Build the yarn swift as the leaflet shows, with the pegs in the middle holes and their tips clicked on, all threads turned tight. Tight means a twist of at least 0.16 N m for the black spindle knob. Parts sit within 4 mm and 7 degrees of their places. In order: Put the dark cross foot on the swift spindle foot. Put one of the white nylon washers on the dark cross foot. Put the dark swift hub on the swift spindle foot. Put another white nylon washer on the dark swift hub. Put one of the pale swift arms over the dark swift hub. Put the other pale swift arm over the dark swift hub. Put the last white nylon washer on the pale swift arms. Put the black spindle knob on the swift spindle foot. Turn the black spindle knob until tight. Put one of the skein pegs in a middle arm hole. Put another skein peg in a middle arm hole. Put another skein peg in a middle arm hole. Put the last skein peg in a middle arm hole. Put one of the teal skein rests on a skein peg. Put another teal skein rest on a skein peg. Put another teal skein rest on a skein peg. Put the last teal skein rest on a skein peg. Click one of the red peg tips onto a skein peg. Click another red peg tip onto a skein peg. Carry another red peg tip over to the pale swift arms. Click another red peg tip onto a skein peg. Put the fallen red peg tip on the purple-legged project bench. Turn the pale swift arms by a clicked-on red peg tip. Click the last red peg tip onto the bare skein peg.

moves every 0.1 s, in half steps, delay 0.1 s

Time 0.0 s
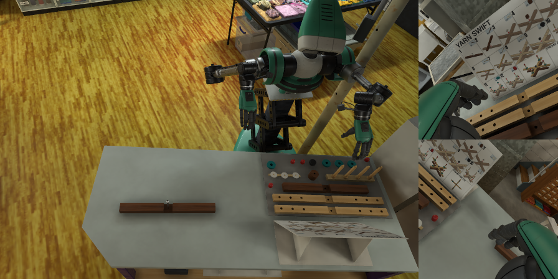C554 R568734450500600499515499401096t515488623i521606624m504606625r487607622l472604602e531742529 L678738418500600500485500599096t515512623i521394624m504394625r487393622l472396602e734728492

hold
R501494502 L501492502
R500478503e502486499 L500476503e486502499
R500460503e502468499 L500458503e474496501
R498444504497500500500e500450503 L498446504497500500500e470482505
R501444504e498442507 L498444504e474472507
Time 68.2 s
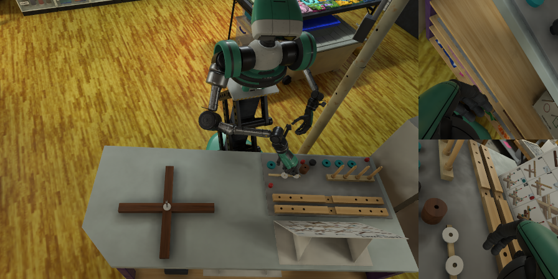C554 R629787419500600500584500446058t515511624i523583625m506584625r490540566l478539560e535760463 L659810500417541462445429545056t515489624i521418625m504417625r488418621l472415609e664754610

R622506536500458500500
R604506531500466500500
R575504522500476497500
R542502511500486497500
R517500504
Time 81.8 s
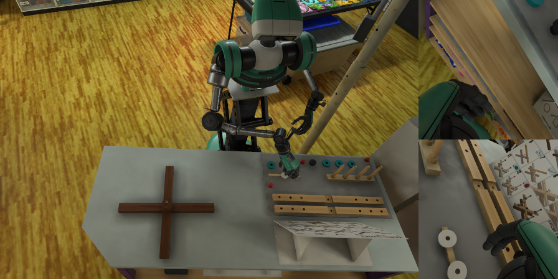C554 R627792418499600499571500429057t515511624i523583626m506582625r490540566l479540559e533762465 L659810499417541462445429545056t515489624i521418625m504417625r488418621l472415609e664754610

R503500503
hold
hold
R497518500
R497540500500500497500t500506500i500498500m500497500
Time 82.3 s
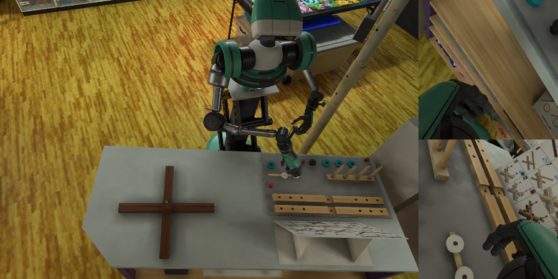C554 R628792419500600500571500430057t515511624i523583626m506582625r490540566l479540559e533762465 L659810500417541462445429545056t515489624i521418625m504417625r488418621l472415609e664754610

R497558500t500502500m500498500
R497562500t500504500
R498554501t501511499i500494499m500494499r500500498l500500499
R501536502t500502500i500499500m500499500r501500500l500499500
R501516502t500509499i500495499m500495499r500500499l500500499
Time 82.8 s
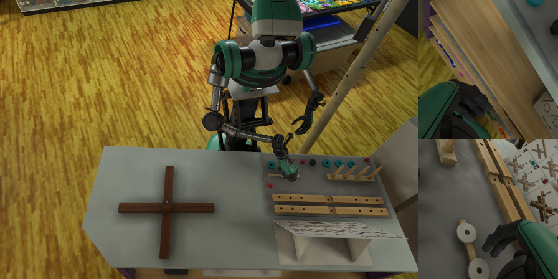C554 R628806419501600500571500430044t516519624i523578625m506578625r490540565l479540559e532766469 L659810500417541462445429545056t515489624i521418625m504417625r488418621l472415609e664754610

R500504500t499495500i500501500m500502500r500500501l500500501
hold
hold
R500502500
R500504500500502500500
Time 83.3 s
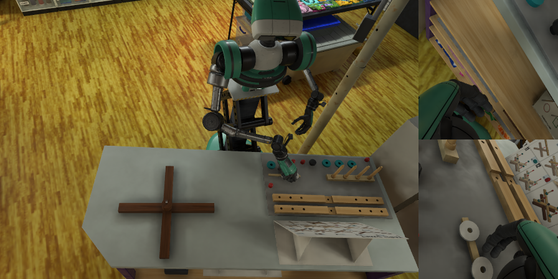C554 R628808419501600500571499430048t515515624i523578625m506579625r490540566l478539560e532767469 L659810500417541462445429545056t515489624i521418625m504417625r488418621l472415609e664754610

R500508500
R500508500
R500510500
R500500500
Rm500500501
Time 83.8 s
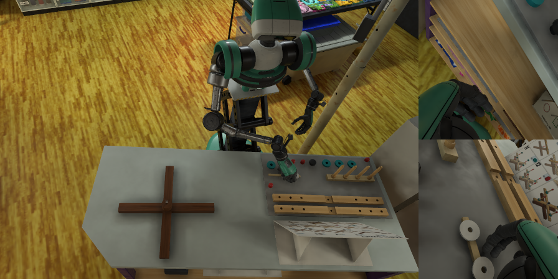C554 R628808419501600500571499429049t514515624i523578625m506579625r490540566l478539560e532767470 L659810500417541462445429545056t515489624i521418625m504417625r488418621l472415609e664754610

R500500500
hold
hold
hold
R500500500t500505500i500495500m500495500
R500498500501498502500
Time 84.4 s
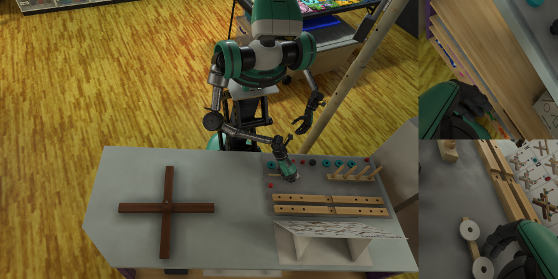C554 R628808419501600500571499429049t515515624i523579625m506579625r490540566l478539560e532767470 L659810500417541462445429545056t515489624i521418625m504417625r488418621l472415609e664754610

R498500501m500495500
Rt500504500i500496500m500495500
Rt500504500i500496500m500495500
Ri500496500m500495500
Rt500504500i500496500m500495500
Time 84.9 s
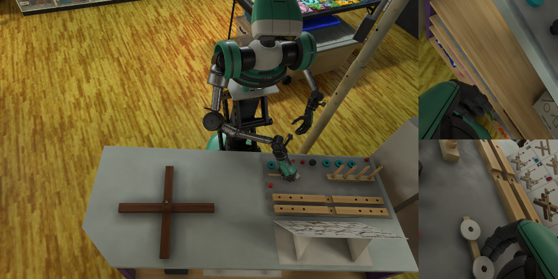C554 R628808419500600500571500430036t515521624i523572625m506571625r490540566l478539560e532767469 L659810500417541462445429545056t515489624i521418625m504417625r488418621l472415609e664754610

Rt500504500i500496500m500495500
Rt500504500i500499500m500495500
Rt500502500m500499500
R500502503t501507498i500497499m500497498r500500499l501500499
Rt501512497i500494499m500495498r500500497l501500497
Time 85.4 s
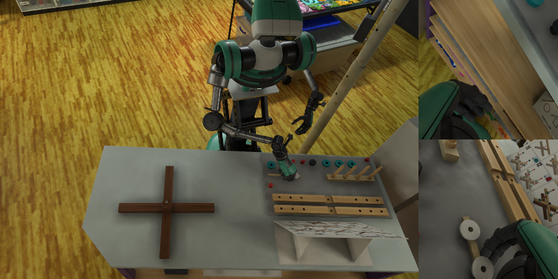C554 R628808419500600500571500430030t515524625i523569625m506567626r490540566l478539560e532767469 L659810500417541462445429545056t515489624i521418625m504417625r488418621l472415609e664754610

R501498502t501513496i499493498m500494497
R500488500t500512497i499492498m500493497r500500497
R494462500500502500500i499491498r500500497l501500498
R482438495498506501500m499493498l501501498
R442442482498514501500i499493499r500500497l500500498
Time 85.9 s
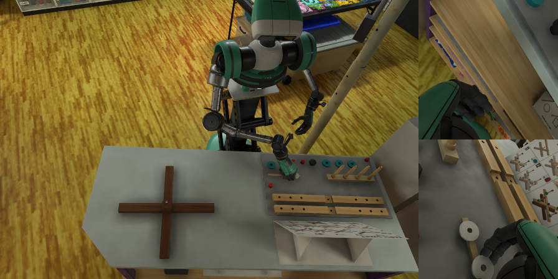C554 R627803419500600500571500429026t515526624i523568625m507566624r490540562l479539556e531766468 L659810499417541462445429545056t515489624i521418625m504417625r488418621l472415609e664754610

R400462468500524500500r500500497l500500498
R375478464502530499500
R371480462500532500500m500494498r500501497l500501498
R371484462501534502500
R372484461501534502500e424472519
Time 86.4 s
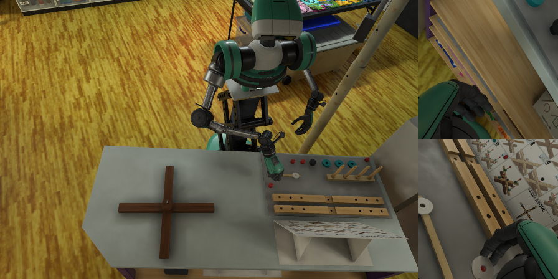C554 R601795410500600499553499415026t515526624i523568625m506566625r490541558l479540553e512762472 L659810499417541462445429545056t515489624i521418625m504417625r488418621l472415609e664754610

R373484462501532502500r500501499l500501499
R373482462500532500500
R373484462501532502500
R372484461501532502500r499501499l500501499
R372482461501532502500
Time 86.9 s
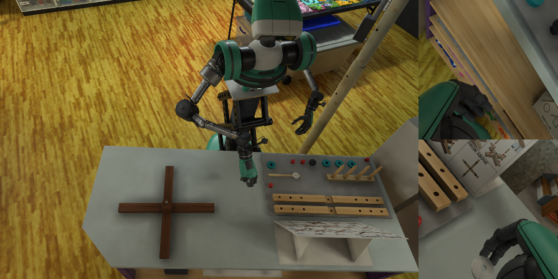C554 R568791400500600500526500404026t515526624i523568625m506566625r490542557l478541552e495754478 L659810500417541462445429545056t515489624i521418625m504417625r488418621l472415609e664754610

R373482462498532501500
R373484462498532501500
R373484462500534500500e462458517
R372482461500534500500
R372482461500532503500
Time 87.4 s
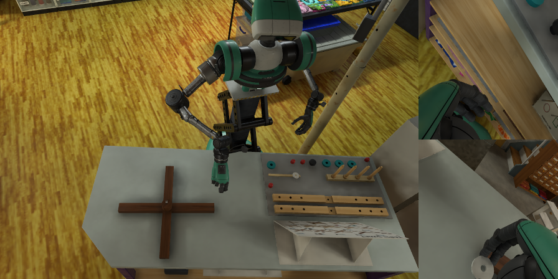C554 R539787391500600500501500400026t515526624i523568625m506566625r490542556l478542551e485746482 L659810500417541462445429545056t515489624i521418625m504417625r488418621l472415609e664754610

R372484463500532503500
R373482462500532500500
R373482462500532500500t500512497i499492498m501495499r500501500
R373482462498532501500
R376482462500532503500
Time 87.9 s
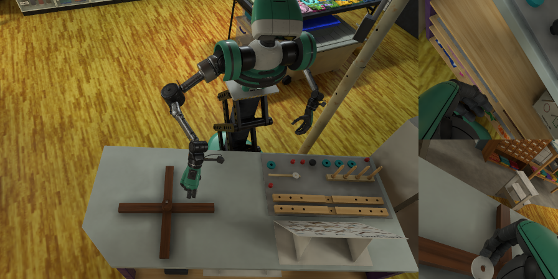C554 R507782380501600500472500404026t515526624i523568625m506566625r490542556l478542551e481740483 L659810500417541462445429545056t515489624i521418625m504417625r488418621l472415609e664754610

R386484464500530503500
R414488475498522501500
R443492484498514501500
R474496491498508501500
R492498497
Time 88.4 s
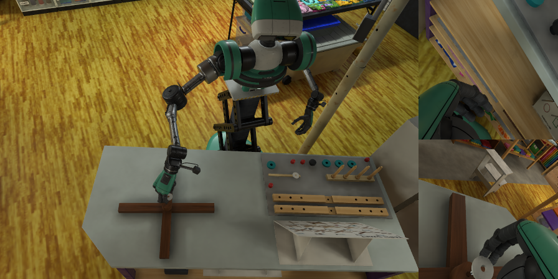C554 R481779372500600500451500413026t514526624i523568625m507566625r490543556l478542551e484739478 L659810499417541462445429545056t515489624i521418625m504417625r488418621l472415609e664754610

hold
hold
R500518500
R498536501498500501500
R498542501
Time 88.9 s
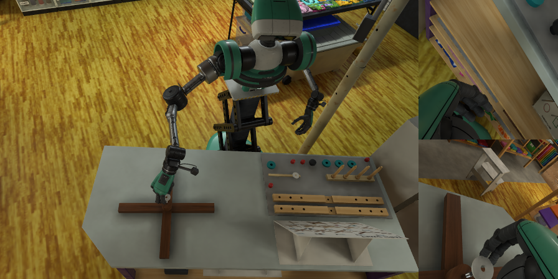C554 R480781372500600499450499413026t514526624i523568625m507566625r490543556l478542551e484740479 L659810500417541462445429545056t515489624i521418625m504417625r488418621l472415609e664754610

R498532501
hold
R500506500
hold
hold
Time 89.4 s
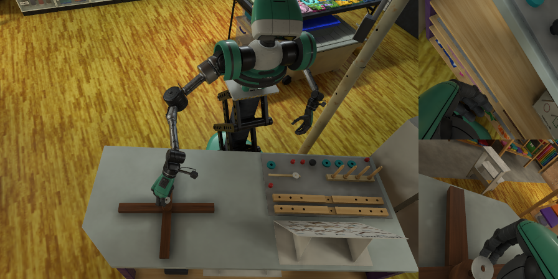C554 R480787372500600499450499413026t514526624i523568625m507566625r490543556l478542551e485741479 L659810500417541462445429545056t515489624i521418625m504417625r488418621l472415609e664754610

hold
R501500502
R503502500
R500504500t502512498m499494498
R500506500
R500506500
R500504500
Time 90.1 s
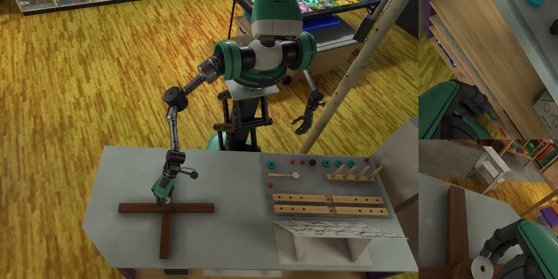C554 R480788372500600499450499413026t515526624i523568625m506566625r490543556l478542551e485742479 L659810500417541462445429545056t515489624i521418625m504417625r488418621l472415609e664754610

R497504500
hold
R500504500
R501504502
R501506502
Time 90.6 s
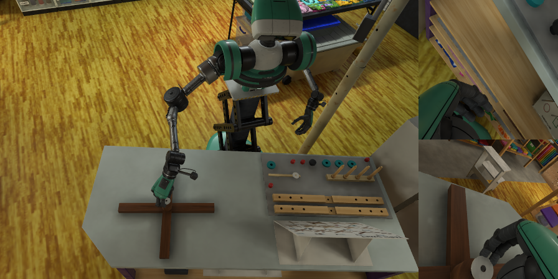C554 R480789372500600499450499413026t515526624i523568625m506566625r490543556l478542551e485742479 L659810500417541462445429545056t515489624i521418625m504417625r488418621l472415609e664754610

R500506500
hold
hold
hold
R500510500
R500520500
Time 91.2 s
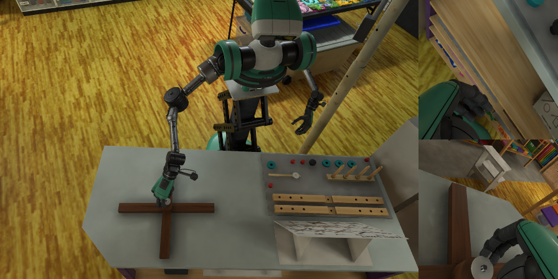C554 R480790372500600499450499413026t515526624i523568625m506566625r490543556l478542551e485742479 L659810500417541462445429545056t515489624i521418625m504417625r488418621l472415609e664754610

R500526500
R500520500
hold
Rt500513497
hold
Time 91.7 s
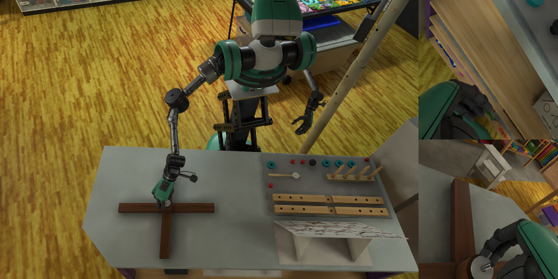C554 R480794372499600499450499413026t515526624i523568625m506565625r490543556l478542551e486744479 L659810500417541462445429545056t515489624i521418625m504417625r488418621l472415609e664754610

hold
Rt500510498i500494499m500496499
R500500500t500503500i500498500m500499500
Rt500499500i500501500m500501500
Rt500499500i499502500m500501500
